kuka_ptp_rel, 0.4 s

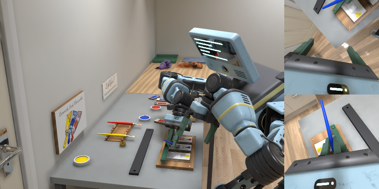R joints 136 16 -90 112 -112 58 -130, 493 109 74, 38 55 -74, 82 -57 0, 11. L joints 126 54 -49 129 -88 116 -9, 448 258 174, 40 1 -92, -90 -17 -40, 110. Torso joints 243. Base. Camera 762 1203 644, -13 -95 -30, -99 14 -1

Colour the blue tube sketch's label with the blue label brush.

R: PTP_REL {A1 -0.10, A2 2.12, A3 0.03, A4 2.85, A5 -0.50, A6 0.34, A7 0.77}
R: GRIP(0.2)
L: PTP_REL {A1 -0.04, A2 0.07, A3 0.02, A4 -0.01, A5 -0.01, A6 -0.04, A7 -0.07}
